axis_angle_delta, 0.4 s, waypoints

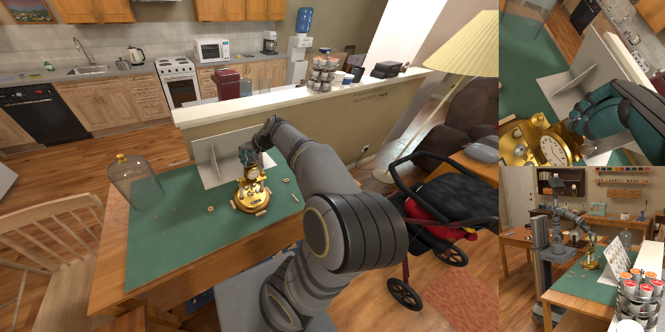R 458 -36 238, 2 2 -100, 92 38 2, 0, tips 13 33 104, 20 45 105, 5 46 105. Base. Camera 14 128 661, 68 -27 -68, -37 -93 0

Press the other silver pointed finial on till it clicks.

position: 0.0 0.1 -0.5; rotation: -0.18 0.96 0.23 0.7; gripper: 0.0; thumb: 0.0 0.7 -0.2; index: -0.1 -0.1 0.0; middle: 0.0 -0.4 -0.2
base: 0.0 0.0 0.0
